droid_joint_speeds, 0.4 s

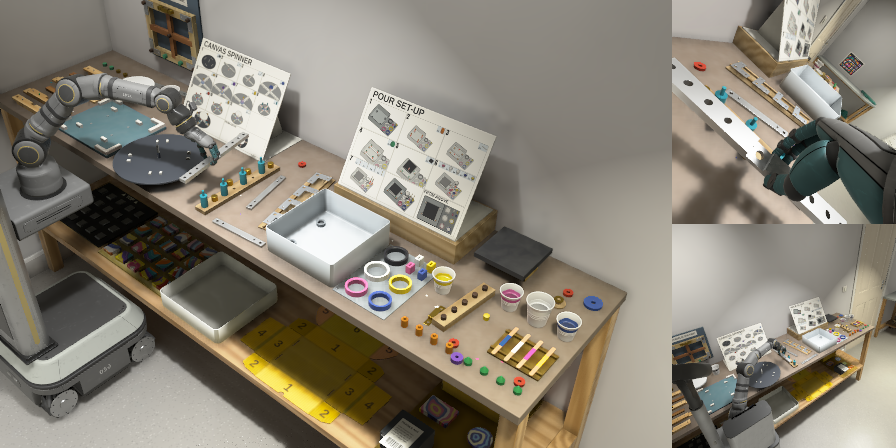R joints 42 36 -27 62 9 49 24, 362 -514 958, 13 1 -99, 10 -100 0, 18, tips 13 22 104, 21 53 105, 5 53 105. Torso joints 417. Base. Camera -879 -2135 2248, 59 53 -61, 66 -75 -1

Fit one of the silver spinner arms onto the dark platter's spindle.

[0.00, 0.01, 0.00, -0.01, 0.00, 0.00, 0.01, 0.96, 0.000, 0.000, 0.000, 0.000, 0.000, 0.000, 0.000, 0.000, 0.000, 0.000, 0.011, 0.000, 0.002]
